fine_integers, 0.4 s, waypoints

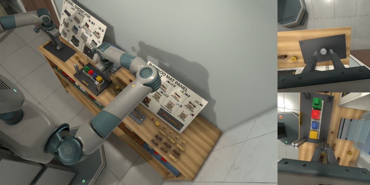R 568 -46 100, 0 0 -100, 98 -18 0, 20. L 607 437 59, -1 0 -100, 10 100 0, 50. Base. Camera 73 -467 1141, 42 15 -89, 50 -86 9
56788,-4577,9971,24106,20122,-25,1962,60676,43666,5861,-1497,-31318,-15,4980,0,0,0

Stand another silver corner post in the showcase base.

56703,-4558,9984,24102,20123,-44,3062,60681,43661,5852,-1497,-31317,-25,4980,2,-2,-2
